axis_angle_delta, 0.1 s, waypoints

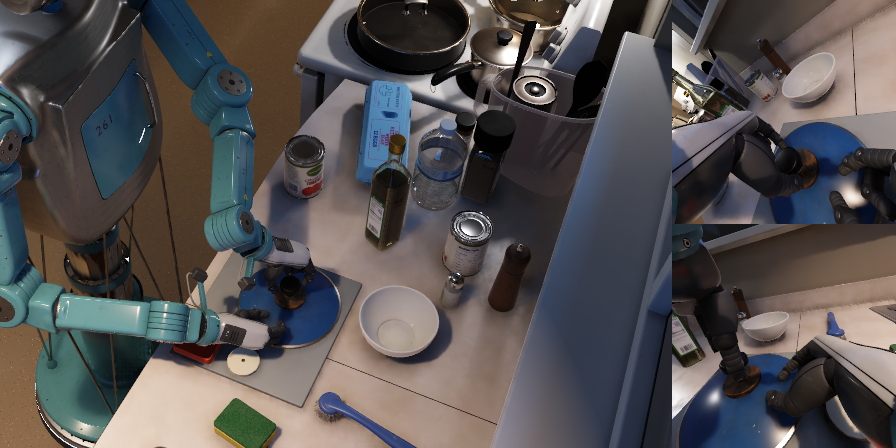R 479 -145 38, 18 76 -62, 97 -22 0, 9, tips 18 29 124, 16 64 124, 7 44 73. L 490 -82 79, 0 0 -100, -75 -67 0, 26, tips 13 -20 124, 17 -78 126, 6 -43 72. Camera 814 -1000 1448, -16 61 -77, 94 33 6

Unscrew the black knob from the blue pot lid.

right position: -0.2 0.1 -0.6; gripper: 1.4; thumb: -0.3 -0.3 0.0; index: -0.1 0.3 0.2; middle: 0.0 0.0 0.0
left position: 0.1 0.1 0.0; rotation: 0.09 0.84 0.53 0.1; gripper: 1.5; thumb: -2.0 -0.9 0.0; index: 2.0 0.9 0.0; middle: 0.0 0.0 0.0
